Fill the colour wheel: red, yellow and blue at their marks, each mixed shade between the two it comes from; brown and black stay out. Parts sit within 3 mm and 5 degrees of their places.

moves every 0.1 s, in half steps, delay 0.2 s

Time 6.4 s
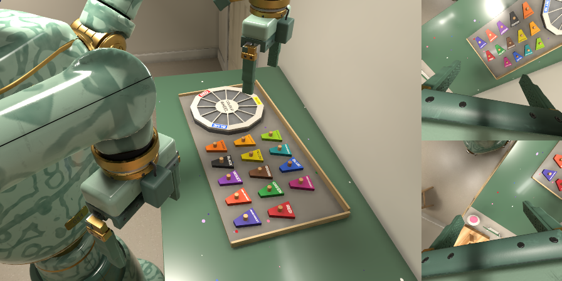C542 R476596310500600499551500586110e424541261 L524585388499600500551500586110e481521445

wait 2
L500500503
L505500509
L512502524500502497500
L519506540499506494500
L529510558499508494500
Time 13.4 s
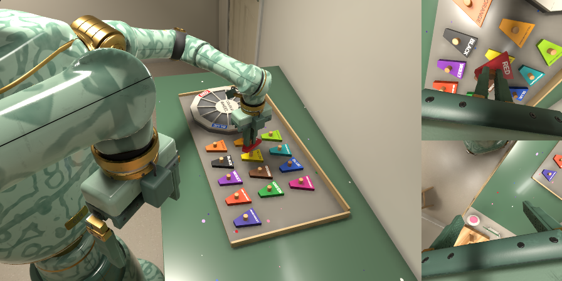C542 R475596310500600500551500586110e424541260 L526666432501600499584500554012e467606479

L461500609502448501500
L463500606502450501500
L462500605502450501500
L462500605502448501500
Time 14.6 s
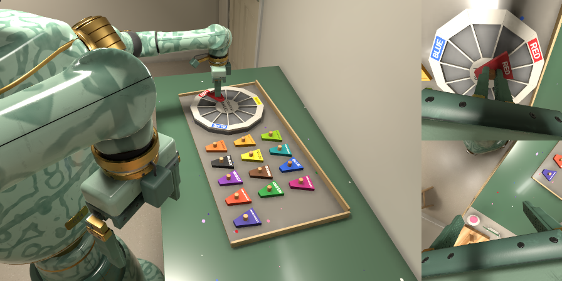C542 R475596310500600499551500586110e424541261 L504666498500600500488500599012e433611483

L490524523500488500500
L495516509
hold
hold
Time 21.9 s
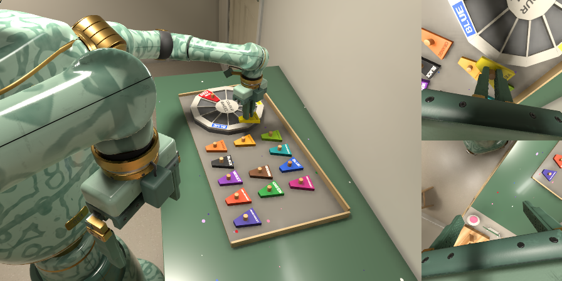C542 R475596310500600499551500586110e424541260 L531667470500600499575500566012e459610480

L498502597502494501500
L497510582
L498518562503496500500
L498522539
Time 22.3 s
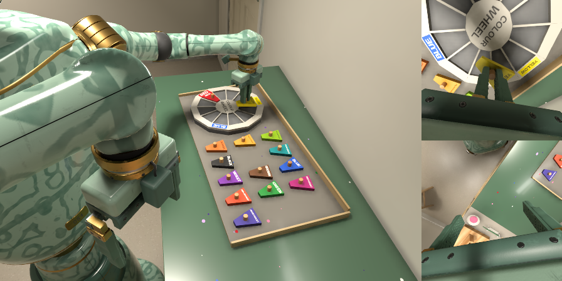C542 R476596310500600499551500586110e424541261 L531667489500600499572501569012e459610480

L498522522
L500514510
hold
hold
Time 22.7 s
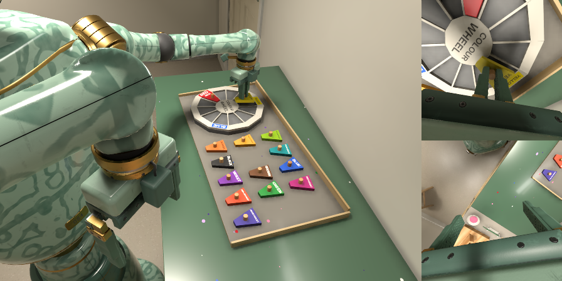C542 R476596310500600499551500586110e424541261 L530672497500600500571500570012e460611479

hold
hold
L509502502
L518506506
L516506505
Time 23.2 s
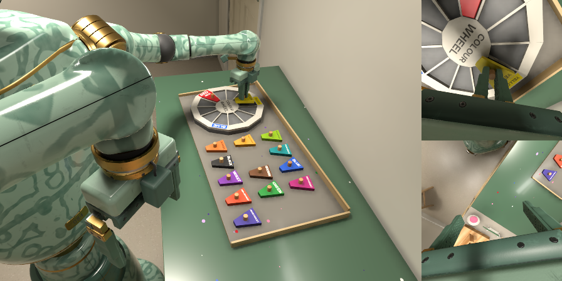C542 R475596310500600499551500586110e424541261 L531672497500600500571500570012e461611479

L506508502
L502510501
L499514502
L500514500
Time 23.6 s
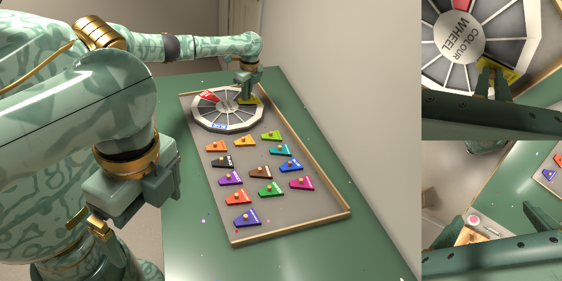C542 R475596310500600499551500586110e424541261 L534674498500600500571500570012e464611478

L498512499
L498506499
hold
hold
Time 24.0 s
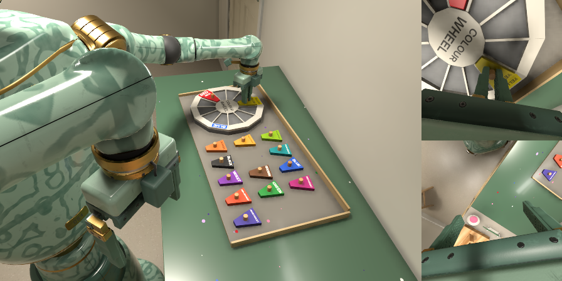C542 R476596310500600499551501586110e424541261 L533677498500600500571500570012e465612477

L500500500500500500522
hold
hold
hold
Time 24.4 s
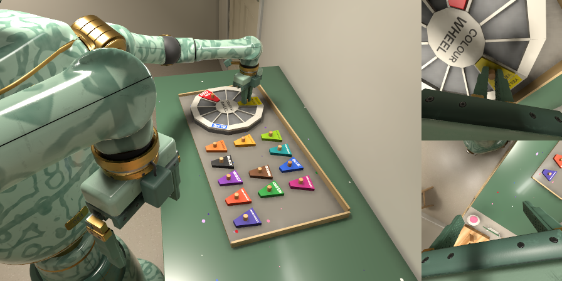C542 R475596310500600499551500586110e424541261 L534677498500600500571500570034e465612477

L498494499
L498478499
L500466500
L503470490
L507482475500498500500
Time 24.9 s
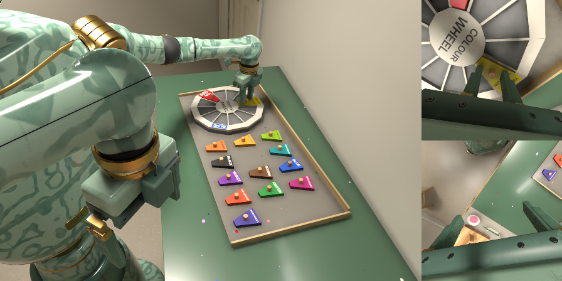C542 R476596310500600499551501586110e424541261 L534674498500600500571500570034e464611478

L517490455498496499500
L523492437500496500500
L527494420500496500500
L530498409500494500500
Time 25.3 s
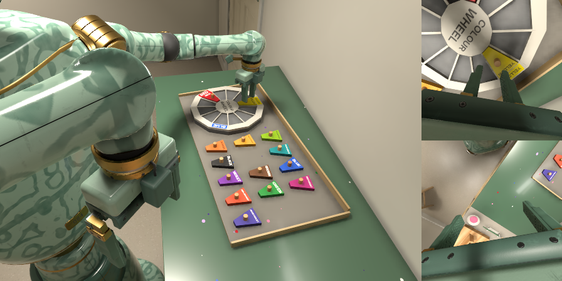C542 R475596310500600499551501586110e424541261 L536671491500600500570500571034e465610478

L532498403498494499500
L533498402498494499500e535500481
L534500405498494499500e540504475
L535500403498494499500e543506470
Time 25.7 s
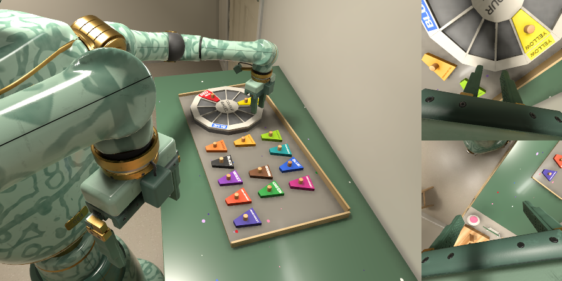C542 R476596310500600499551501586110e424541261 L543670470500600501567499574034e471609476

L532500403497494500500e545512464
L533498402497496500500e544520456
L533498402498496499500e543526448
L532500403498494499500e541528441
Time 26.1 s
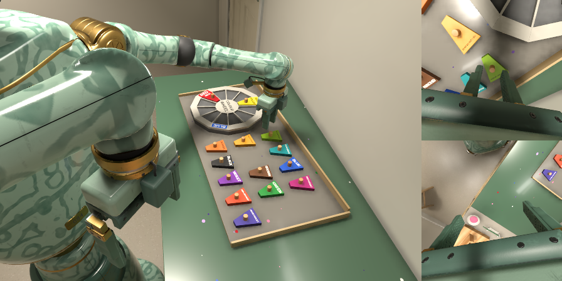C542 R476596310500600499551501586110e424541261 L550670449500600500563500577034e481612467

L528504408498494499500e541528438
L528506415500496500500
L524510430500496500500
L516514447
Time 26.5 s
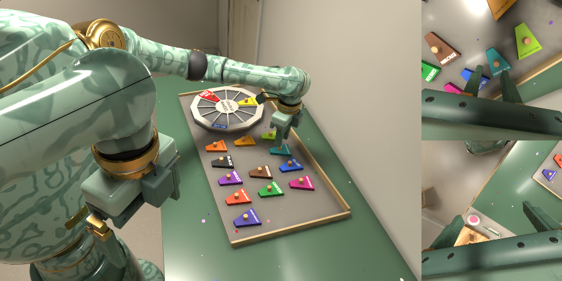C542 R475596310500600499551501586110e424541261 L556671428500600500560500580034e490618454

L509516466500498497500
L505512484
L501506493
L500502497500500500500
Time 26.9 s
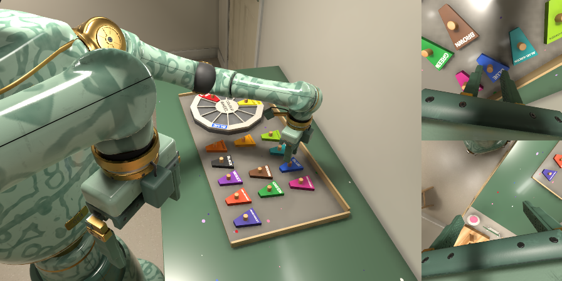C542 R476596310500600499551501586110e424541261 L560674418500600500559500581034e493620446

L500500500
hold
L499500502
L499514502
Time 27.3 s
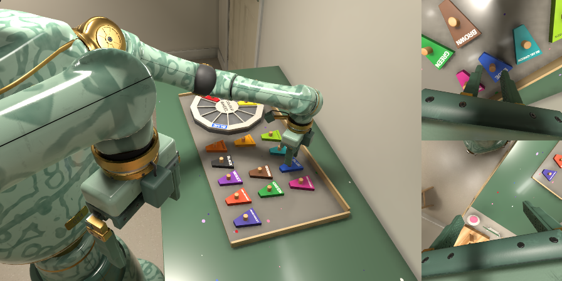C542 R476596310500600499551500586110e424541261 L560674417500600500559500581034e493620446

L502526501
L502526501
L499520502
L499512502
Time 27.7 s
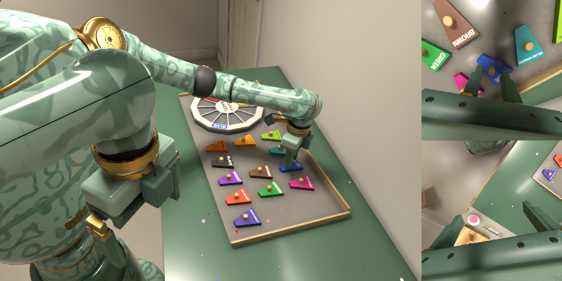C542 R476596310500600499551500586110e424541261 L561679418500600500559500581034e493622445

L500506500500500500467
L498502499
hold
hold
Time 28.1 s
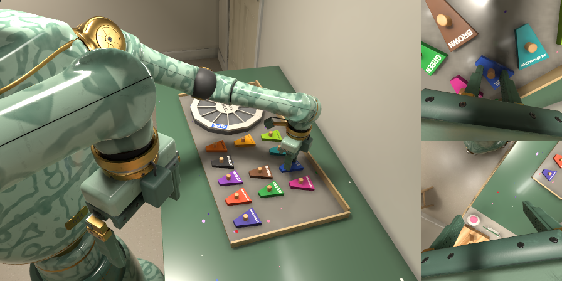C542 R476596310500600499551500586110e424541261 L560681418500600500559500581012e493622444

L500496500
L500474500
L499452502500502500500
L491448511500510500500
L483456522500522500500
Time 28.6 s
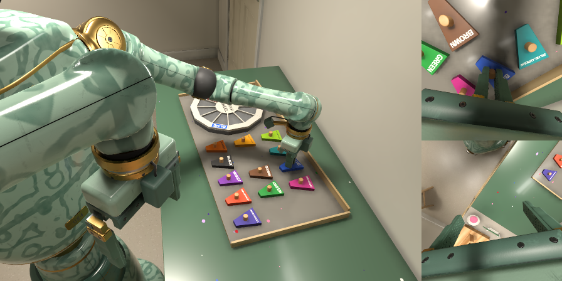C542 R476596310500600499551500586110e424541261 L560676418500600500559500581012e493621446

L467466540499542502500
L454474556499560502500e463480567
L443484570499574502500e448476576
L433492580499584502500e437470581
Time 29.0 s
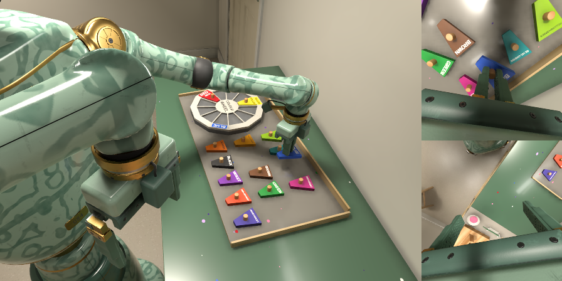C542 R476596310500600500551500586110e424541261 L555668424501600500577499564012e488616458

L429494584500590503500e428470576
L429498584502592501500e425484561
L431500583502592501500e420508541
L429500584500592503500e412524528
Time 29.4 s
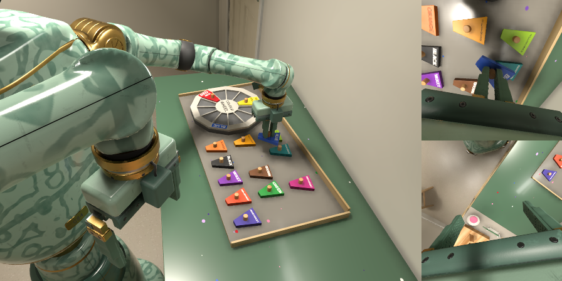C542 R475596310500600500551500586110e424541260 L539667444501600499600499497012e472611474

L428500586500590503500e414528517
L428500586502590501500e414530509
L431500583502586501500e422526503
L435502577502580501500e431524497
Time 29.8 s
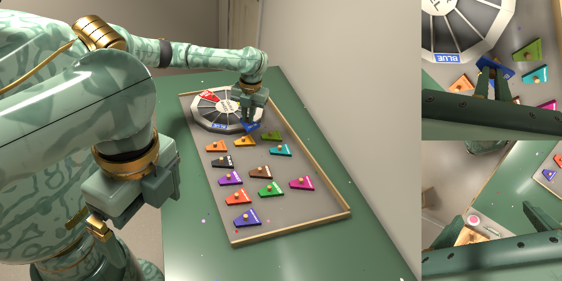C542 R476596310500600500551500586110e424541260 L526667459501600499580499440012e453617478

L447508562502564501500e448522492
L458516548502550501500e463522489
L473522532502534501500e477520487
L485524516502518501500e488518486
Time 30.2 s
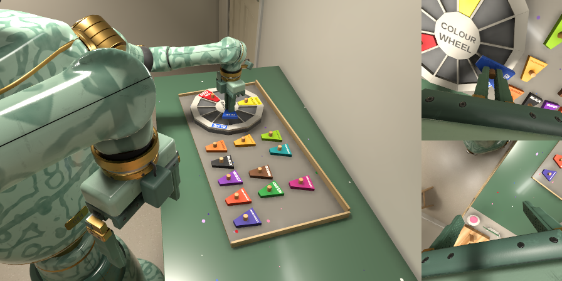C542 R475596310500600499551500586110e424541261 L514668475501600499537499407012e441623477

L492516507
L496506502
L499500502500500500500
hold
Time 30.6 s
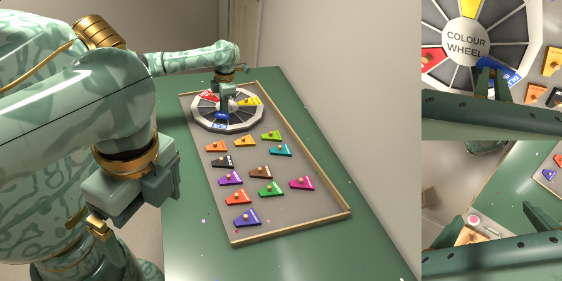C542 R475596310500600499551500586110e424541261 L511672478500600500526500403012e439625475

L500500497
L496502489
L494504482
L494506485
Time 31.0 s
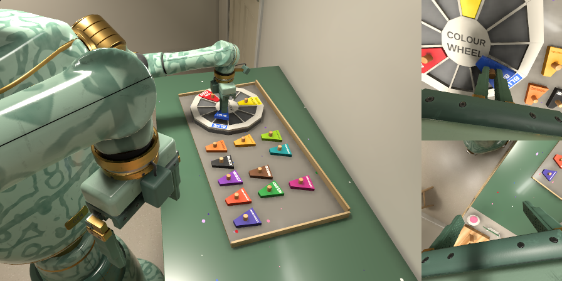C542 R476596310500600499551501586110e424541261 L511672477500600500525500403012e439625475

L498508493
L500512497
L498516499
L500514500
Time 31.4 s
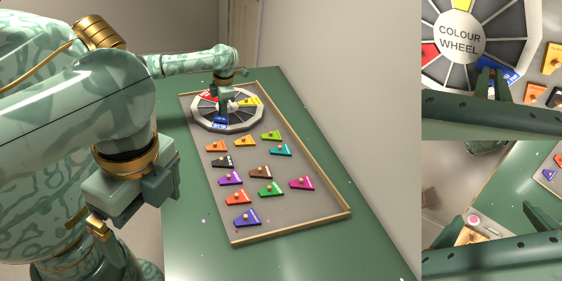C542 R476596310500600499551501586110e424541261 L510675475500600500525500403012e438626474

L500510500
hold
L500502500
hold
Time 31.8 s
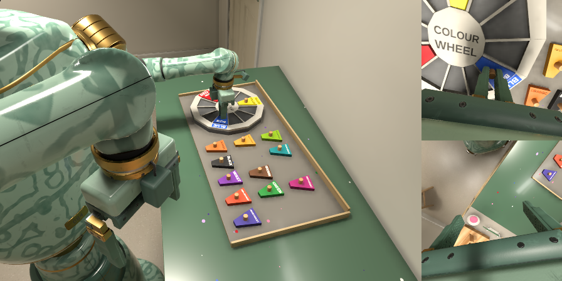C542 R475596310500600499551500586110e424541261 L510677475500600500525500403012e438628473

hold
L498500499500500500523
hold
hold
hold
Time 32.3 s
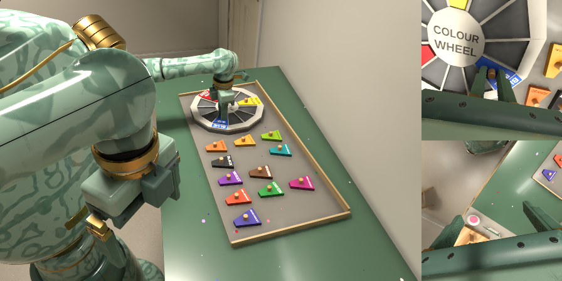C542 R475596310500600499551501586110e424541261 L510677475500600500525500403035e438628473

L500488500
L500470500
L498466493500494500500
L496476479500482500500
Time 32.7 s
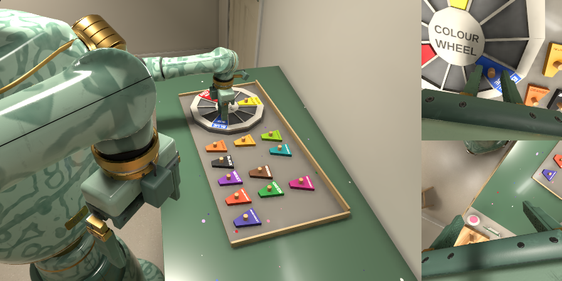C542 R476596310500600499551501586110e424541261 L510673474500600500526500403035e438626474

L490488457500462500500
L484494432500440500500e491494505
L482496412500426500500e498492506
L479498400500414500500e504488508
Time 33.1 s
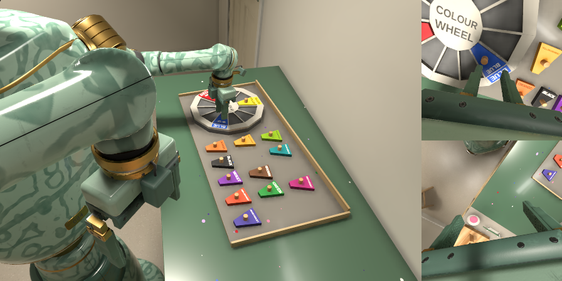C542 R475596310500600499551501586110e424541261 L508670465500600500552500414035e436623476

L478504404498418499500
L482512422498434499500
L487516445500454500500
L493518467500472500500
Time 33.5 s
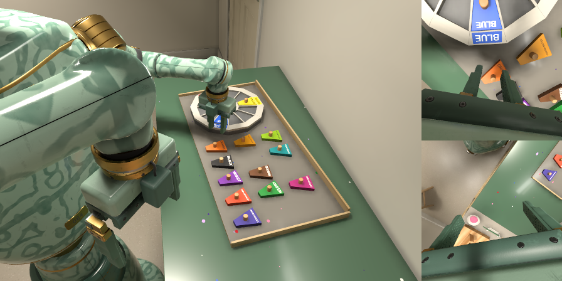C542 R475596310500600499551501586110e424541261 L503672446500600500590500457035e438621477

L495512484497486500500
L498504493497494500500
hold
L500500500
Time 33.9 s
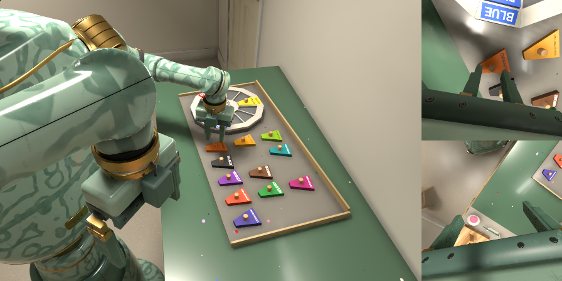C542 R475596310500600499551501586110e424541261 L502674441500600500596500471035e439622477

hold
L500508500
L500522500
L500530500e492524484
L500526500e491524483
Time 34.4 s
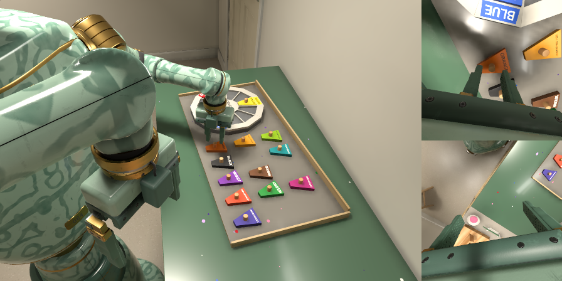C542 R475596310500600499551500586110e424541261 L502677441500600499596500471035e438624476

L500518500
L498510499
L500504500501500498466
L500500500
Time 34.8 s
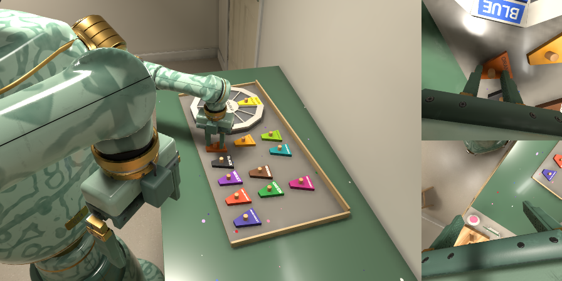C542 R475596310500600499551500586110e424541261 L502681441500600499596500471035e437627473

hold
hold
L500486500
L500462500
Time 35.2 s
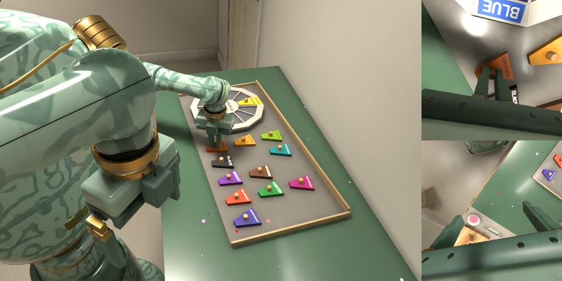C542 R475596310500600499551500586110e424541261 L502681440501600500596499471012e437627473

L501448506500498500500
L504450518499494502500
L507460536499484502500
L513470555500476500500e494482511
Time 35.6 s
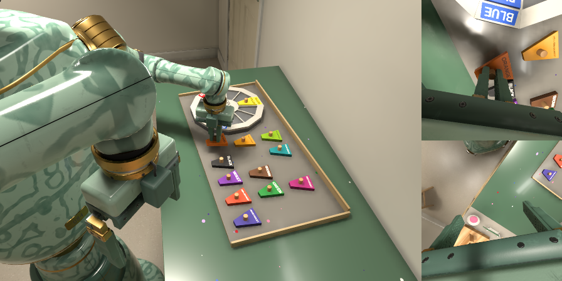C542 R475596310500600499551500586110e424541261 L503672442501600500596499473012e439621478

L518480575500468500500e491490505
L520488589500462500500e494492505
L522494596503458500500e498496503
L522498598503456500500e503498502
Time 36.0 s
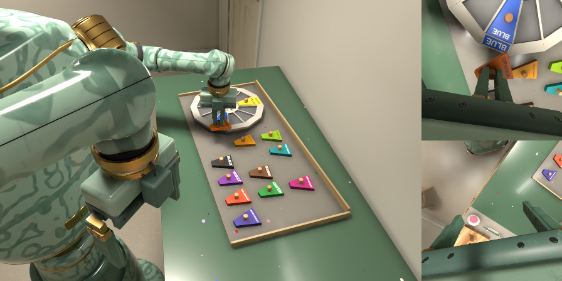C542 R475596310500600499551500586110e424541260 L507667458500600499600500496012e437618480

L522498598501458498500e510496503
L522498598501458498500e516496502
L524498600503456500500e526494502
L522500598503456500500e532492502
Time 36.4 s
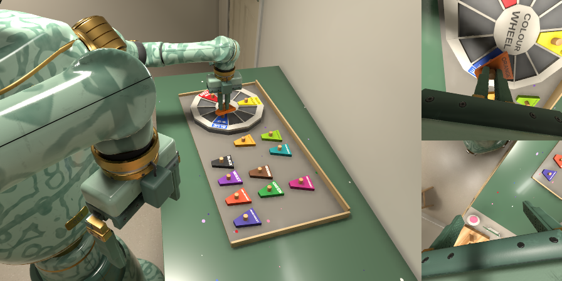C542 R475596310500600499551500586110e424541261 L512667479500600499596500528012e439617480

L522500596503458500500e534490501
L520500592503462500500
L518504578503466500500
L515512562503472500500
